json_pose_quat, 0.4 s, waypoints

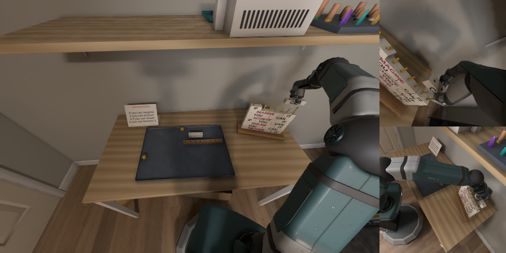R 725 -54 1039, 7 -26 -96, 97 25 0, 20, tips 14 29 125, 23 63 125, 7 64 125. Base. Head 26 49. Camera 11 206 1437, 60 28 -75, 43 -90 0
{"arm": {"position": [0.725, -0.054, 1.039], "rotation": [0.108, 0.605, 0.785, -0.080], "gripper": 0.020, "thumb": [0.014, 0.029, 0.125], "index": [0.023, 0.063, 0.125], "middle": [0.007, 0.064, 0.125]}, "base": [0.000, 0.000, 0.000], "head": [0.445, 0.848]}

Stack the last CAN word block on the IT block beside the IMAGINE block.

{"arm": {"position": [0.725, -0.058, 1.029], "rotation": [0.110, 0.609, 0.781, -0.078], "gripper": 0.005, "thumb": [0.016, 0.039, 0.122], "index": [0.022, 0.058, 0.124], "middle": [0.007, 0.060, 0.124]}}
